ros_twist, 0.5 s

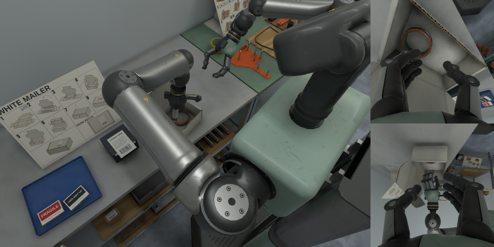R 488 -261 220, 8 72 -69, -99 -3 -14, 46, tips 0 -33 145, 23 31 147, 0 31 146, -23 31 147. L 499 -45 109, 8 5 -100, -58 81 0, 44, tips 0 33 145, 23 -32 147, 0 -29 147, -23 -30 147. Base. Camera 37 375 961, 39 -40 -83, -73 -68 -2

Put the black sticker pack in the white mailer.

right_twist: {linear: {x: 0.000, y: 0.001, z: 0.000}, angular: {x: 0.00, y: 0.00, z: 0.00}}
right_gripper: {position: 0.045}
right_thumb: {thumb_x: 0.000, thumb_y: 0.000, thumb_z: 0.000}
right_index: {index_x: 0.000, index_y: 0.000, index_z: 0.000}
right_middle: {middle_x: 0.000, middle_y: 0.000, middle_z: 0.000}
right_ring: {ring_x: 0.000, ring_y: 0.000, ring_z: 0.000}
left_twist: {linear: {x: -0.016, y: 0.268, z: 0.023}, angular: {x: -0.05, y: 0.02, z: 0.51}}
left_gripper: {position: 0.067}
left_thumb: {thumb_x: 0.000, thumb_y: 0.012, thumb_z: 0.000}
left_index: {index_x: 0.000, index_y: -0.011, index_z: 0.000}
left_middle: {middle_x: 0.000, middle_y: -0.012, middle_z: 0.000}
left_ring: {ring_x: 0.000, ring_y: -0.012, ring_z: 0.000}
cmd_vel: {linear: {x: 0.000, y: 0.000}, angular: {z: 0.000}}
